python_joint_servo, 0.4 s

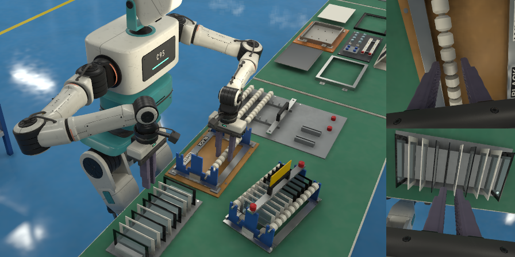R joints 92 82 -79 125 -83 100 -136, 340 -355 174, 0 0 -100, 0 -100 0, 15. L joints 78 19 -91 101 78 -87 -8, 405 30 33, 0 0 -100, -100 0 0, 37. Torso joints 352. Base. Camera 937 -1163 1116, -39 70 -60, 86 51 3
right.servo_j([1.600, 1.430, -1.378, 2.184, -1.440, 1.747, -2.375])
right.gripper.move(0.015)
left.servo_j([1.369, 0.337, -1.592, 1.758, 1.367, -1.517, -0.140])
left.gripper.move(0.037)
torso.move(0.352)
base.move(0.000, 0.000, 0.000)

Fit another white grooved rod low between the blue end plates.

right.servo_j([1.602, 1.430, -1.376, 2.183, -1.437, 1.750, -2.374])
left.servo_j([1.431, 0.340, -1.566, 1.780, 1.433, -1.554, -0.129])
torso.move(0.351)
